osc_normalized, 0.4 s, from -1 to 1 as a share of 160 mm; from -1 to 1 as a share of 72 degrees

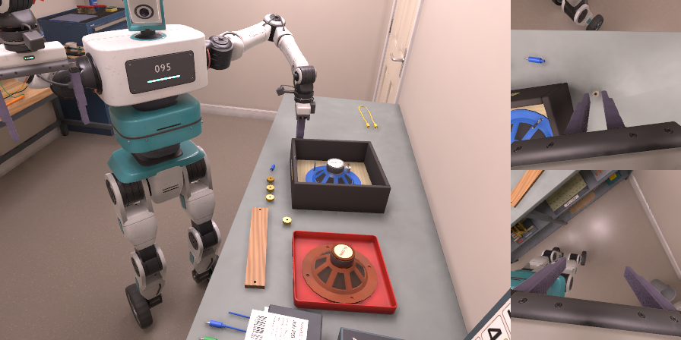R 297 -325 361, 0 0 -100, 0 -100 0, 128. L 242 472 51, 0 0 -100, -78 62 0, 26. Base. Camera 1121 -373 717, -67 49 -55, 58 82 2

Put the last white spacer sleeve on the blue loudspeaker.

[0.000, 0.000, 0.000, 0.000, 0.000, 0.000, -1.00, 0.003, 0.004, -0.160, 0.000, 0.000, 0.000, 0.59, 0.000, 0.000, 0.000]
